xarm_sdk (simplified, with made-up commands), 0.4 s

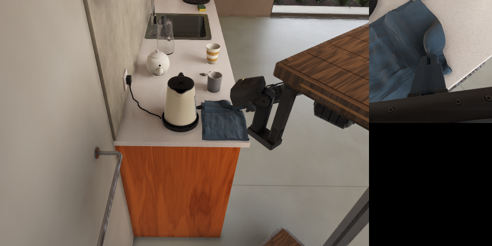R 781 -97 931, 70 32 -64, 42 -91 0, 3. Camera 66 785 1787, 59 -46 -66, -60 -80 2
arm.set_servo_cartesian([781.1, -97.5, 930.6, 179.8, -50.1, 24.8])
arm.set_gripper_position(30)

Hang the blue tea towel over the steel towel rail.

arm.set_servo_cartesian([781.7, -97.4, 970.2, 179.7, -49.9, 24.8])
arm.set_gripper_position(48)
